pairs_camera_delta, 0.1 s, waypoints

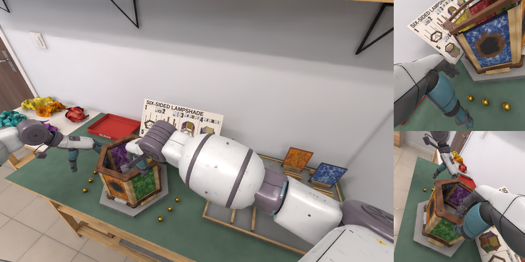R -203 138 657, -8 75 65, -64 -54 54, 14, tips 21 41 153, 34 75 155, 9 75 155. L -487 141 831, -1 77 64, -80 38 -46, 119, tips 21 13 152, 33 -128 154, 9 -130 155. Base. Camera 723, 5 -79 -62

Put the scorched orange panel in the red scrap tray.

R: position x=+0 y=-5 z=-4 grip=-14 thumb thumb_x=+3 thumb_y=+26 thumb_z=-9 index index_x=-2 index_y=-12 index_z=-4 middle middle_x=-1 middle_y=-12 middle_z=-6 | L: position x=+0 y=+1 z=+1 rotation rx=+0.1 ry=+0.5 rz=+0.3 grip=-1 thumb thumb_x=+1 thumb_y=+0 thumb_z=+0 index index_x=+0 index_y=-2 index_z=-1 middle middle_x=+0 middle_y=+0 middle_z=+0 | base forward=+0 left=+0 turn_left=+0.0
